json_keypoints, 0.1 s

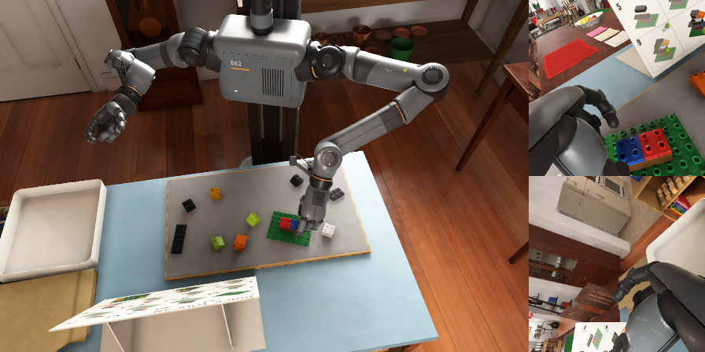R 506 -310 334, 89 45 7, 43 -79 -43, 47, tips 17 1 123, 27 84 119, 6 44 75, -13 40 67. L 508 201 56, 6 -26 -96, -99 -15 -2, 26, tips 17 -17 107, 27 -75 109, 6 -44 74, -13 -40 67. Base. Camera 1065 243 1029, -58 -15 -80, -21 98 -3
{"right": {"points": [399.5, -364.1, 325.5, 491.9, -283.6, 348.0, 520.9, -336.7, 319.4], "thumb": [17.1, 0.7, 123.3], "index": [27.1, 84.2, 119.3], "middle": [5.6, 44.0, 75.0], "ring": [-13.1, 40.3, 67.0]}, "left": {"points": [501.2, 232.4, 172.0, 485.3, 197.4, 56.0, 530.9, 204.2, 56.9], "thumb": [17.2, -17.1, 107.5], "index": [26.6, -75.5, 109.0], "middle": [5.6, -44.0, 74.4], "ring": [-13.1, -40.2, 66.5]}, "base": [0.0, 0.0, 0.000]}

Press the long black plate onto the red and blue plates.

{"right": {"points": [420.8, -340.5, 305.1, 518.2, -265.8, 309.1, 538.1, -309.1, 286.7], "thumb": [17.1, 12.8, 109.6], "index": [26.4, 77.6, 109.5], "middle": [5.6, 43.7, 74.5], "ring": [-13.1, 40.2, 66.5]}, "left": {"points": [495.6, 266.5, 196.6, 484.8, 223.6, 82.7, 529.3, 235.1, 83.5], "thumb": [17.3, -17.0, 107.1], "index": [27.0, -76.0, 108.9], "middle": [5.6, -44.0, 74.5], "ring": [-13.2, -40.2, 66.4]}}
